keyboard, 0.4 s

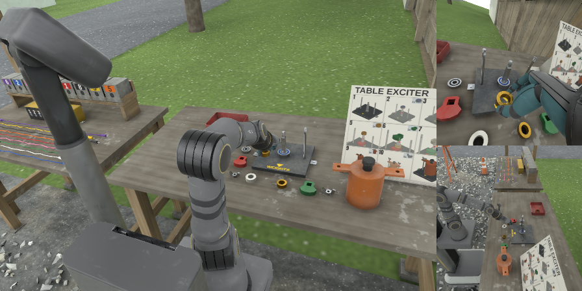R 86 608 869, -22 89 40, 87 0 49, 17, tips 13 18 104, 13 58 105, 6 37 53. Base. Camera 1532, -7 54 84, 99 13 0

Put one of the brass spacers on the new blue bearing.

> d47 r33 w58 x15
